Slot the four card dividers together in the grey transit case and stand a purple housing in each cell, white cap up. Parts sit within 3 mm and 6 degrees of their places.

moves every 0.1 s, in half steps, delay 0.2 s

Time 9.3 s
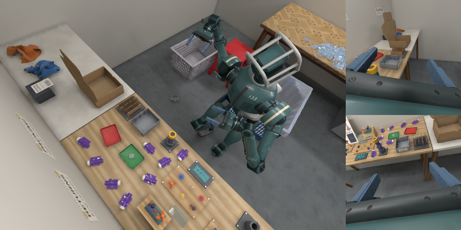C560 R557696483448550431422506563110e621730547 L574707373412507547546534582110e658762317

hold
B501499501
B504495502
B509490504
B513484507
B517479509
B521475511
B525472513
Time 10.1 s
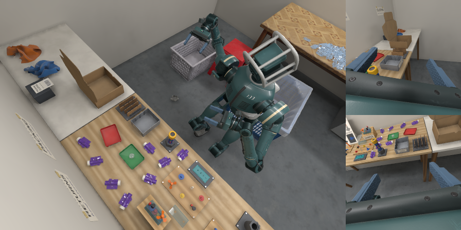C560 R551696483449550430422506562110e612730548 L569707373411507545545534583110e653762319

B527469515
B529466516
B531464516
B532463517
B533462517
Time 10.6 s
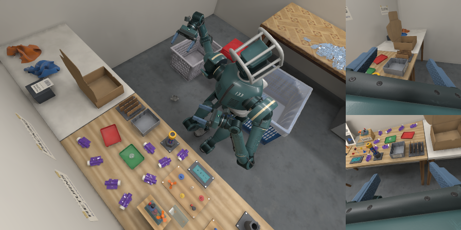C560 R528696483452550428418506558110e584730551 L552707374409507541540534585110e638762325

B532462517
B531463517
B530465516
B528468515
B525471513
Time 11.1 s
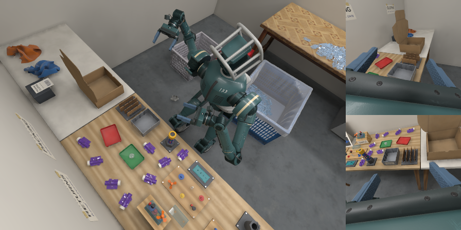C560 R499696481457550425415506552110e552730553 L531707374407507535535534587110e619762330

B522474512
B519478510
B515482508
B511487506
B507492504
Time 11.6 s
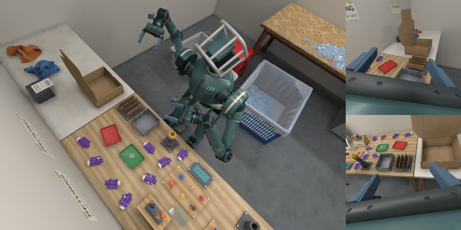C560 R479696478460550423413506549110e530730553 L515707373405507531531534589110e607762333

hold
hold
hold
hold
hold
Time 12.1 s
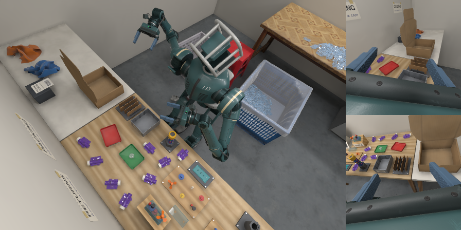C560 R476696478461550423412506548110e527730553 L513707373405507530530534589110e605762333

R485504481497500503460
R469512457496498504460
R451524435490496507460
R444536423486494509460
R439542416488494510460
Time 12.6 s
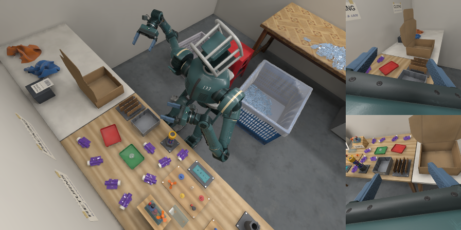C560 R473697474461548422412505547100e525730552 L513707373405507530530534589110e605762333

R442546413490496507460
R449550411497500503460e444470489
R456552412508504497460e426458485
R466554413520508491460e406446472
R476554420526512486500e392448454
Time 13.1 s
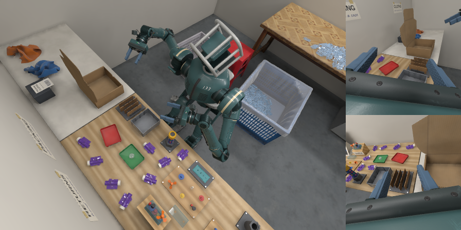C560 R458710449462540417410504543050e511724550 L513707373405507530530534589110e605762333

R485552428531514482500
R491550437532514481500
R497550442532516481500
R500556445532518481500
R504562449529518481500
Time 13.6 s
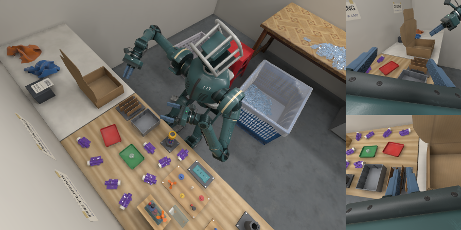C560 R453722432462562432414504552015e489715538 L512707373405507530530534589110e605762333

R510570452529520481500
R514582458528520479500
R513588468526520481500
R507580484519514485500
R504562496515508490500
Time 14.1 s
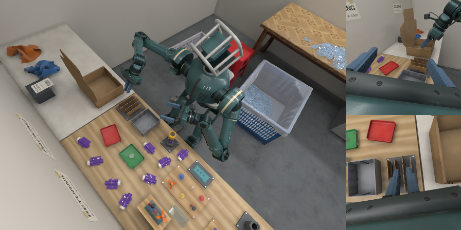C560 R456742418466586461426502568015e466715510 L512707373405507530530534589110e605762333

R501536501508504494500
R501512501
hold
hold
R500522497
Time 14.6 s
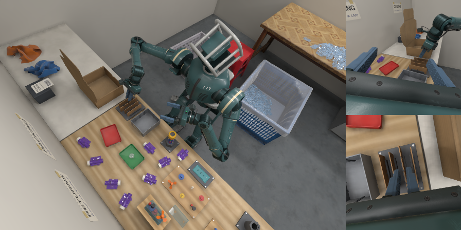C560 R456753417470591471430500572015e465717507 L512707373405507530530534589110e605762333

R498542496
R500550497
R500540497
R501534499e500500503
R500528500e501498501
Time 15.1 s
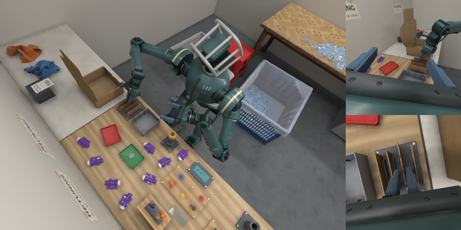C560 R457761416470591471430500572015e465719507 L512707373405507530530534589110e605762333

R499516501e501500501
Re501504499
hold
R500500500500500500486
hold
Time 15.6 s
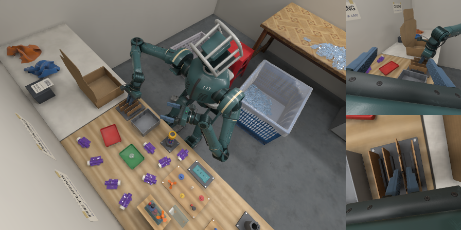C560 R457766416470591471430500572015e465719507 L512707373405507530530534589110e605762333

hold
hold
hold
hold
R500478500
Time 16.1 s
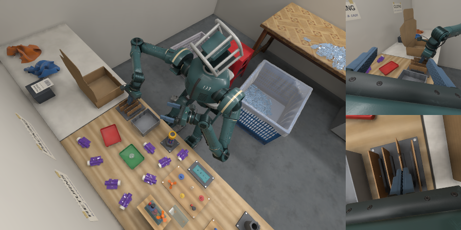C560 R457766416470591471430500572002e465719507 L512707373405507530530534589110e605762333

R503454497
R514434485
R529430469
R548440446
R561458429e474478402 Le499500499
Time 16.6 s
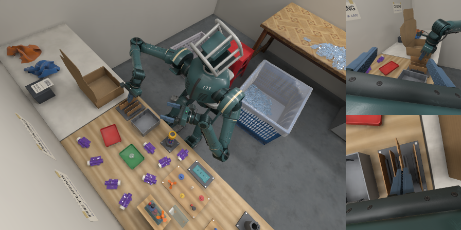C560 R458756414470591470430500572002e464718506 L512707373405507530530534589110e605762333

R571476418
R572488417
R572494417500498500500
R568498421
R556504437
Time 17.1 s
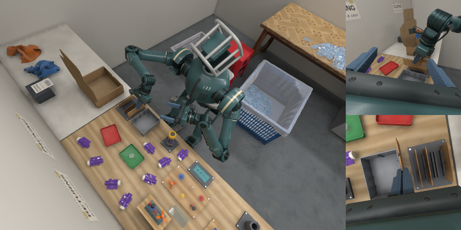C560 R477748393470591471430500572002e459713474 L512707373405507530530534589110e605762333

R540510455
R520510478
hold
hold
hold
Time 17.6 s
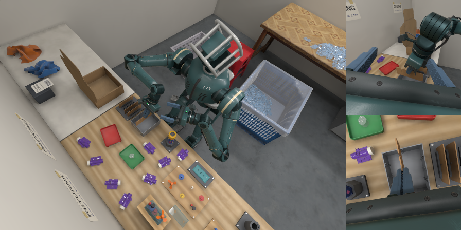C560 R486749383470591471430500571002e461713460 L512707373405507530530534589110e605762333

R500508503
R502516504
R502520507501500501500
R502518507
R502522504
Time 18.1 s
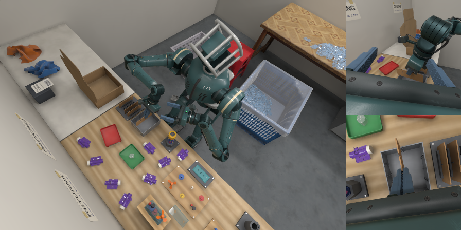C560 R487752384470591471430500571002e460714461 L512707373405507530530534589110e605762333

R501528501
R500534500e499508504
R500538500500502500500
R500542500
R500542500
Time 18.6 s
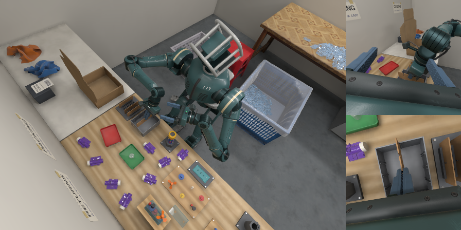C560 R487760384469591471430499572002e460717462 L513707373405507530530534589110e605762333

R500536500
R500528500
R500516500
hold
hold
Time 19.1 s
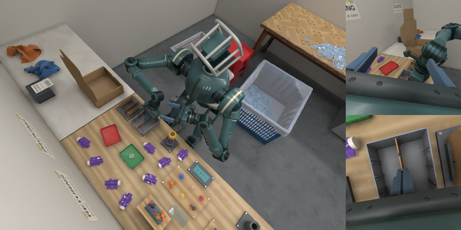C560 R487767384469591471430499572002e460721462 L512707373405507530530534589110e605762333

R499504501500500500512
hold
hold
hold
R500486500
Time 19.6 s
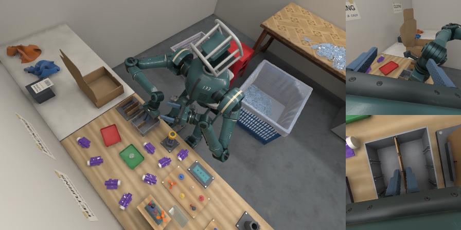C560 R487768385469591471430499572014e460721462 L512707373405507530530534589110e605762333

R500464500
R493444510
R481436529
R465444552
R454462567
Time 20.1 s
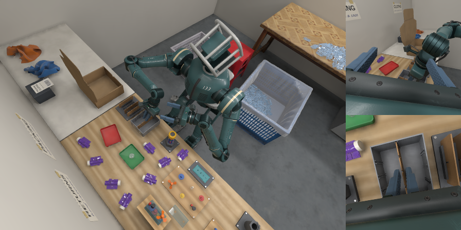C560 R486760386469591471430499572014e460718463 L513707373405507530530534589110e605762333

R449478572
R449488572
R455496562499500499500
R468506546
R480510528
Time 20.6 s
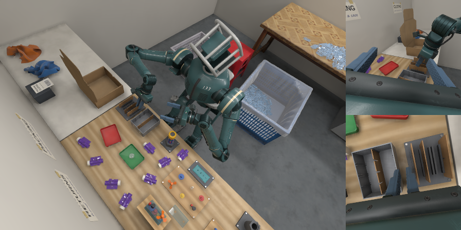C560 R472752405469591470430500572014e460715489 L512707373405507530530534589110e605762333

R492506512
hold
hold
R500500500
R500504500
R500522500e501500499
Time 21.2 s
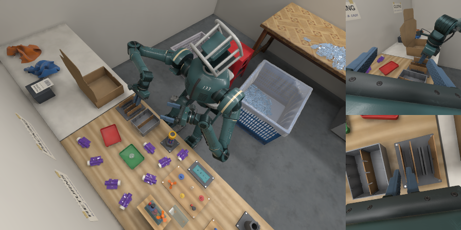C560 R470753408470591470430500572014e461716494 L512707373405507530530534589110e605762333

R501542499503500500500
R500546500
R501542499
R500536500
R500530500
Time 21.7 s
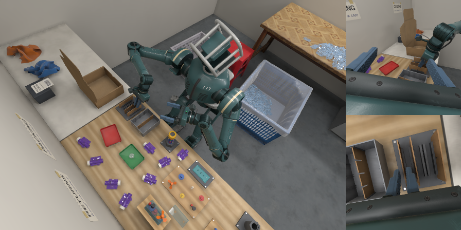C560 R470762408470591472430499572014e461719494 L512707373405507530530534589110e605762333

hold
R500506500
hold
R500500500500500500486
hold
hold
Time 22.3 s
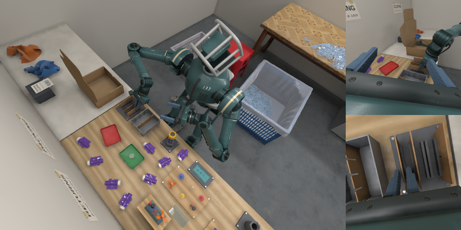C560 R470766408470591471430499572014e461720495 L512707373405507530530534589110e605762333

hold
hold
hold
R500478500
R500454500500498500500
R503436494500490500500
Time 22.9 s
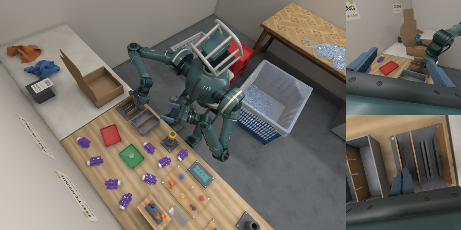C560 R470766408470591471430499572002e461720495 L512707373405507530530534589110e605762333

R504432487500480500500
R504446479500470500500
R505466474499464499500
R505484474499462499500
R506490476500460500500e500494500
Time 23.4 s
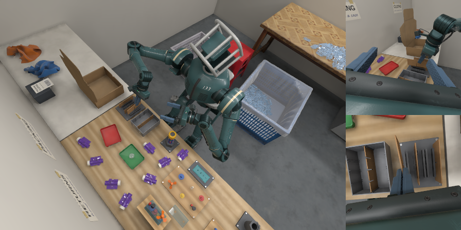C560 R471751405475591467420499559002e460715493 L513707373405507530530534589110e605762333

R508496474500462500500
R508496474499462501500
R508500474500460500500
R506498476500460500500
R506498476499462499500
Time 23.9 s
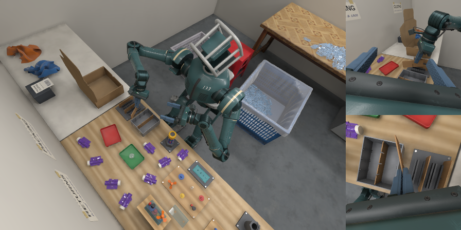C560 R472749399486591460405500531002e460715492 L512707373405507530530534589110e605762333

R506498476497462500500
R506500476500462500500
R508500477500460500500
R506498479500460500500
R506498479499462501500
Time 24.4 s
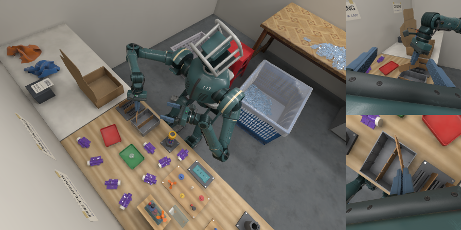C560 R474749392503591458400500493002e459717487 L512707373405507530530534589110e605762333

R508498477500462500500
R508500477500462500500
R506500479499460499500
R505500480500462500500
R505502480500462500500
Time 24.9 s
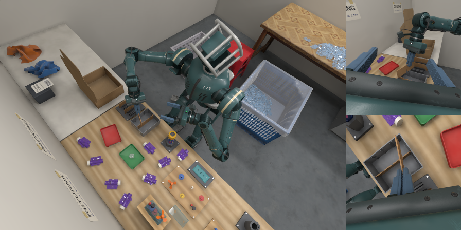C560 R476749386517591462409500459002e459718479 L512707373405507530530534589110e605762333

R506504479499464501500e500498465
R505508486500470500500e501500476
R503510491500478500500e501502482
R501510496500488500500
hold
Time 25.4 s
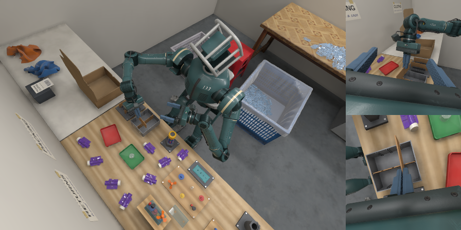C560 R478750382528591468425500434002e459718473 L512707373405507530530534589110e605762333

hold
hold
R499510499
R497522500501500501500
R497528500
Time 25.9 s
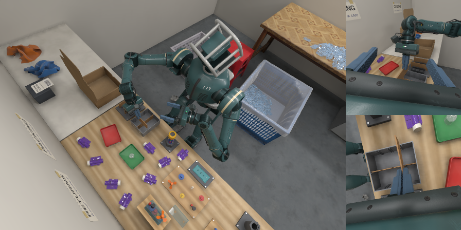C560 R478751381530591470428500430002e459719471 L512707373405507530530534589110e605762333

R500528500
R500534500
R500540500
R500544500
R500542500
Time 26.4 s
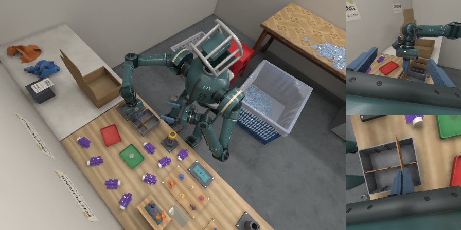C560 R478760381529591470428500430002e459723472 L512707373405507530530534589110e605762333

R499536501
R497528500
R500514500
hold
R500504500
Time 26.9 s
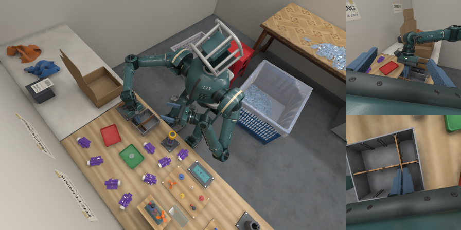C560 R477768381529591470428500430002e459726473 L513707373405507530530534589110e605762333

hold
R500504500501500499513
hold
R501500499500500500500
hold
R500494500500502500500
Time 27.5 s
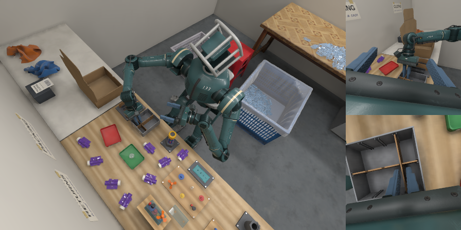C560 R477769381530591471428501430015e459726473 L512707373405507530530534589110e605762333

R497472500500510500500
R497446503500518500500
R497440509500528500500
R495454517500534500500
R491470522500538500500
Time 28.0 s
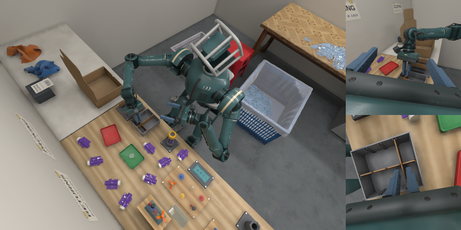C560 R477761382527591468422500437015e459724474 L512707373405507530530534589110e605762333

R488478524500538500500
R488486527500538500500
R488490530500540500500
R490494529500540500500
R490494529500538500500
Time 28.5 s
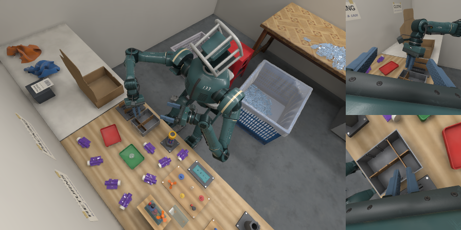C560 R474754388514591461406500467015e459720482 L512707373405507530530534589110e605762333

R488496530500538500500
R487496532500540500500e505488532
R490496531500538500500e505484532
R490494531500538500500e508488529
R488496533500538500500e508496524
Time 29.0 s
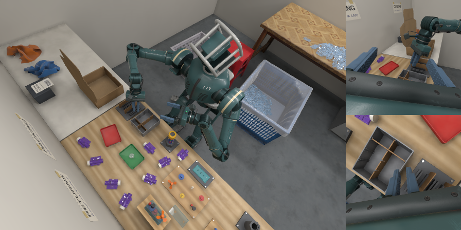C560 R471753396498591458400500505015e460717493 L512707373405507530530534589110e605762333

R487496532500540500500
R488496533500540500500
R488494533500538500500
R488496533500538500500
R490498531500538500500
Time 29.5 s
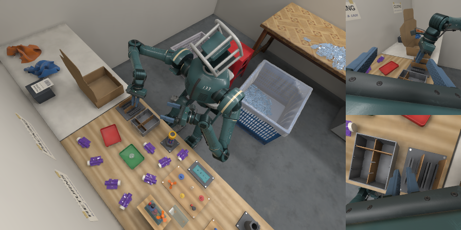C560 R468751405483591461408500540015e462716499 L512707373405507530530534589110e605762333

R490500531500538500500
R490504529501538499500
R492510523501530499500
R495516514500522500500
R497512509500512500500
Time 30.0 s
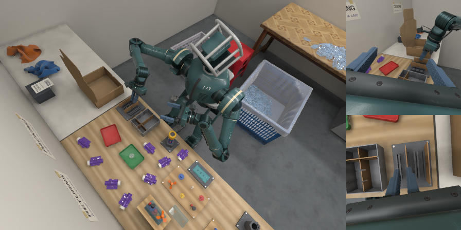C560 R465751412472591468425500566015e463716502 L512707373405507530530534589110e605762333

hold
hold
hold
R499522499501500501500
R499544499
R500550500
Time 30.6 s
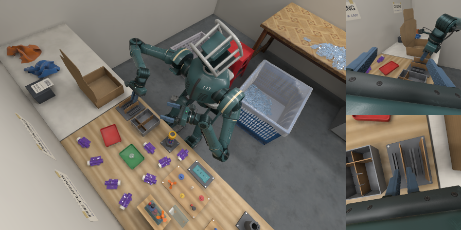C560 R465754413470591470430500571015e463717502 L513707373405507530530534589110e605762333

R500542500
R500536500
R500530500
R500516500
hold
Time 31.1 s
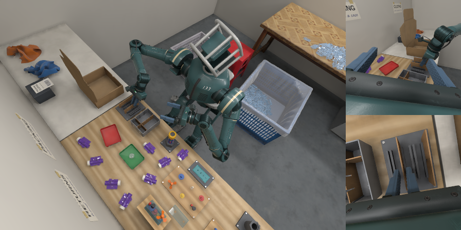C560 R465765413470591471430500571015e463720503 L512707373405507530530534589110e605762333

R500500500
R500500500500502500486
hold
hold
hold
hold
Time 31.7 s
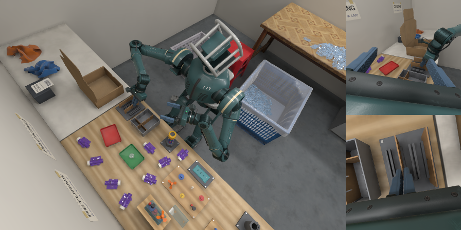C560 R465766413469591471430500572003e463721503 L512707373405507530530534589110e605762333

hold
R500478500
R501454499500498500500e497478500
R504436493500490500500
R508432488501480499500
R512446481500470500500
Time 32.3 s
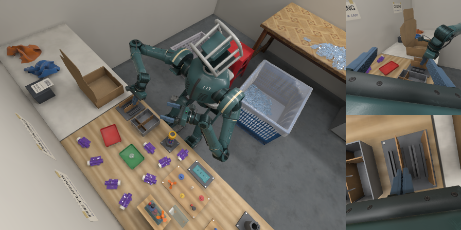C560 R465761413469591471430500572002e463719502 L512707373405507530530534589110e605762333

R515468475500464500500
R516484474500462500500
R515490475500462500500
R516496477500460500500
R518500475500460500500
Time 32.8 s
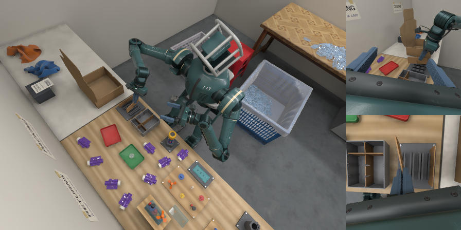C560 R468750408479591464412499548002e462715499 L512707373405507530530534589110e605762333

R518500475499460499500
R516498477499462499500
R516498477500462500500
R516500477500462500500
R516500477500462500500
